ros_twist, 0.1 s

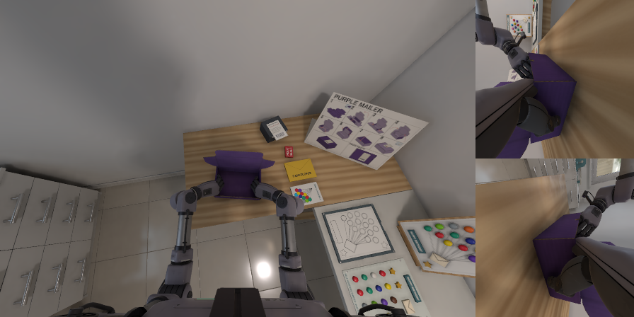R 397 -120 25, 69 2 -73, -4 100 -1, 9, tips 16 42 123, 22 64 124, 5 67 124, -12 63 121, -32 67 109. L 409 119 27, 70 -8 -71, 13 99 1, 3, tips 15 -46 122, 22 -65 124, 5 -64 124, -12 -64 121, -32 -64 109. Base. Head 0 69. Camera 217 0 857, 36 0 -93, 0 -100 0

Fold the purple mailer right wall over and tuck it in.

right_twist: {linear: {x: -0.001, y: 0.001, z: -0.011}, angular: {x: -0.02, y: -0.23, z: 0.00}}
right_gripper: {position: 0.000}
right_thumb: {thumb_x: 0.000, thumb_y: 0.000, thumb_z: 0.000}
right_index: {index_x: 0.000, index_y: 0.000, index_z: 0.000}
right_middle: {middle_x: 0.000, middle_y: 0.000, middle_z: 0.000}
right_ring: {ring_x: 0.000, ring_y: 0.000, ring_z: 0.000}
right_little: {little_x: 0.000, little_y: 0.000, little_z: 0.000}
left_twist: {linear: {x: 0.000, y: 0.000, z: 0.000}, angular: {x: 0.00, y: 0.00, z: 0.00}}
left_gripper: {position: 0.000}
left_thumb: {thumb_x: 0.000, thumb_y: 0.000, thumb_z: 0.000}
left_index: {index_x: 0.000, index_y: 0.000, index_z: 0.000}
left_middle: {middle_x: 0.000, middle_y: 0.000, middle_z: 0.000}
left_ring: {ring_x: 0.000, ring_y: 0.000, ring_z: 0.000}
left_little: {little_x: 0.000, little_y: 0.000, little_z: 0.000}
cmd_vel: {linear: {x: 0.000, y: 0.000}, angular: {z: 0.00}}
head: {pan: 0.00, tilt: 0.00}
